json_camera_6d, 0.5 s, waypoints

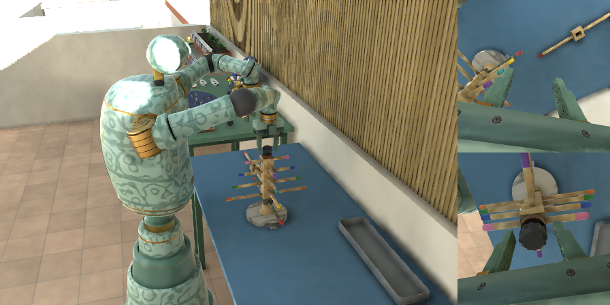R 152 -14 1727, 1 91 42, 95 -15 28, 56. L 94 -154 1913, 2 90 44, 52 -38 76, 58. Base. Camera 1058, -3 -90 -44
{"right": {"position": [0.152, -0.014, 1.727], "rotation": [-0.319, -0.390, 0.864, 0.948, -0.145, 0.285], "gripper": 0.056}, "left": {"position": [0.094, -0.154, 1.913], "rotation": [-0.856, -0.212, 0.472, 0.517, -0.385, 0.765], "gripper": 0.058}, "base": [0.000, 0.000, 0.000]}

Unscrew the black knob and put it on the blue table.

{"right": {"position": [0.152, -0.014, 1.727], "rotation": [-0.320, -0.390, 0.864, 0.947, -0.147, 0.284], "gripper": 0.042}, "left": {"position": [0.094, -0.154, 1.913], "rotation": [-0.857, -0.208, 0.471, 0.514, -0.385, 0.766], "gripper": 0.058}, "base": [0.000, 0.000, 0.000]}
